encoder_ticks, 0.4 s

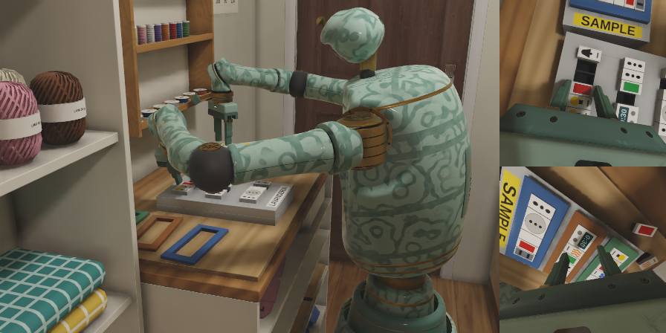R joints 105 35 -79 87 135 -126 -133, 574 -194 107, -1 0 -100, 76 -65 -1, 53. L joints 98 41 -81 94 128 -84 -15, 559 110 71, 1 -51 -86, -100 -1 -1, 43. Torso joints 213. Base. Camera 4 1291 532, 29 -90 -31, -95 -31 0
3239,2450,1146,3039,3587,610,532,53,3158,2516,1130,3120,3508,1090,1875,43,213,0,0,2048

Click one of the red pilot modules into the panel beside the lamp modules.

3239,2451,1146,3039,3586,610,533,53,3166,2512,1128,3118,3516,1080,1884,58,214,0,0,2048
